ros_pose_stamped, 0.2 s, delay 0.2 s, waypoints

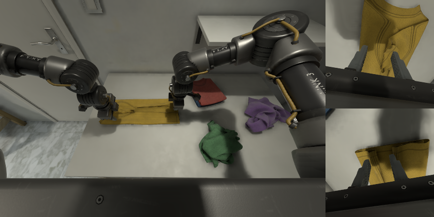R 521 -72 55, 26 1 -96, -96 -1 -26, 42. L 458 249 61, 27 1 -96, 96 0 27, 53. Base. Head 0 54. Camera 123 0 573, 58 0 -81, 0 -100 0
right_pose: {position: {x: 0.5208, y: -0.0721, z: 0.0548}, orientation: {x: -0.705, y: 0.696, z: -0.091, w: 0.098}}
right_gripper: {position: 0.0420}
left_pose: {position: {x: 0.4580, y: 0.2486, z: 0.0615}, orientation: {x: 0.701, y: 0.700, z: 0.098, w: 0.092}}
left_gripper: {position: 0.0526}
base: {forward: 0.0000, left: 0.0000, turn_left: 0.000}
head: {pan: 0.000, tilt: 0.951}

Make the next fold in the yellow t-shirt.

right_pose: {position: {x: 0.5070, y: -0.0904, z: 0.0874}, orientation: {x: -0.651, y: 0.754, z: -0.053, w: 0.062}}
right_gripper: {position: 0.0460}
left_pose: {position: {x: 0.4642, y: 0.2643, z: 0.0866}, orientation: {x: 0.786, y: 0.613, z: 0.063, w: 0.049}}
left_gripper: {position: 0.0556}
base: {forward: 0.0001, left: 0.0000, turn_left: 0.000}
head: {pan: -0.001, tilt: 0.949}
